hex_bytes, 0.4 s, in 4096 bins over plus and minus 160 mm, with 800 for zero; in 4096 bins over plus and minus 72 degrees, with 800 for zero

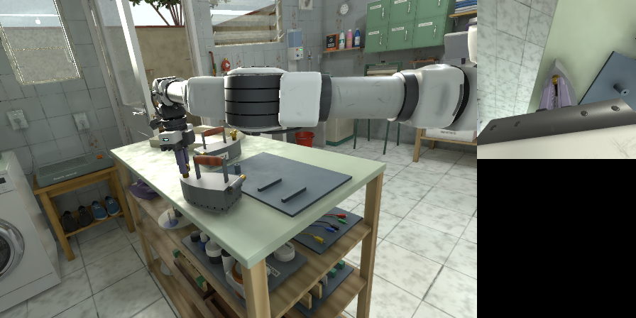R -190 266 675, 1 100 0, 32 0 95, 6. Base. Camera 365, -4 35 93, 99 11 0

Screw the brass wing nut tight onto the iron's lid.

8008048027F5803A17EF4800800800
